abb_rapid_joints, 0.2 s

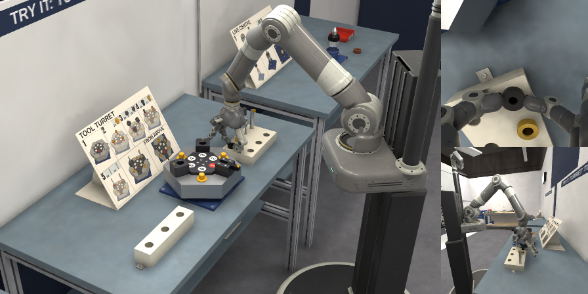R joints 25 42 -23 108 17 41 -15, 437 -357 841, 0 1 -100, 49 -87 -1, 26, tips 0 -28 157, 30 108 170, 0 22 159, -30 115 165. Torso joints 773. Base. Camera 699 1713 2133, -9 -84 -53, -99 10 1
MoveAbsJ [25.0,42.5,-22.9,107.9,16.6,41.2,-15.2], vmax, fine, tool0;
g_MoveTo 26.4;
Set_thumb [0.0,-27.5,157.2];
Set_index [30.3,108.0,170.2];
Set_middle [0.0,22.2,158.9];
Set_ring [-30.3,115.4,164.6];
Set_torso [772.9];
Set_base [0.0,0.0,0.0];

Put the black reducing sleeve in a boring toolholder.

MoveAbsJ [24.9,42.1,-23.0,108.0,16.4,41.4,-15.1], vmax, fine, tool0;
g_MoveTo 11.3;
Set_thumb [0.0,-15.3,152.2];
Set_index [30.3,108.8,169.6];
Set_middle [0.0,3.5,150.2];
Set_ring [-30.3,107.5,170.0];
Set_base [0.3,0.0,0.0];
